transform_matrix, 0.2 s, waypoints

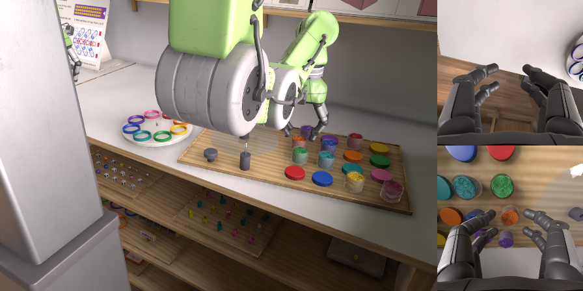R 515 -185 861, 0 0 -100, -17 99 0, 46, tips 18 -31 147, 18 30 147, -18 31 146, -18 -31 146. L 328 496 935, 0 0 -100, 23 -97 0, 40, tips 18 28 147, 18 -28 147, -18 -28 146, -18 28 147. Base. Camera -256 -385 1277, 74 43 -52, 51 -86 1
right matrix: -0.986 -0.168 -0.002 0.515 -0.168 0.986 0.001 -0.185 0.002 0.001 -1.000 0.861; gripper: 0.046; thumb: 0.018 -0.031 0.147; index: 0.018 0.030 0.147; middle: -0.018 0.031 0.146; ring: -0.018 -0.031 0.146
left matrix: 0.972 0.234 -0.005 0.328 0.234 -0.972 0.001 0.496 -0.004 -0.002 -1.000 0.935; gripper: 0.040; thumb: 0.018 0.028 0.147; index: 0.018 -0.028 0.147; middle: -0.018 -0.028 0.146; ring: -0.018 0.028 0.147
base: 0.000 0.000 0.000

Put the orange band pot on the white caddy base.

right matrix: -0.986 -0.168 -0.002 0.515 -0.168 0.986 0.001 -0.185 0.002 0.001 -1.000 0.853; gripper: 0.042; thumb: 0.018 -0.028 0.147; index: 0.018 0.027 0.147; middle: -0.018 0.029 0.146; ring: -0.018 -0.029 0.146
left matrix: 0.972 0.233 -0.004 0.328 0.233 -0.972 0.001 0.496 -0.004 -0.002 -1.000 0.935; thumb: 0.018 0.029 0.147; index: 0.018 -0.027 0.147; ring: -0.018 0.029 0.147
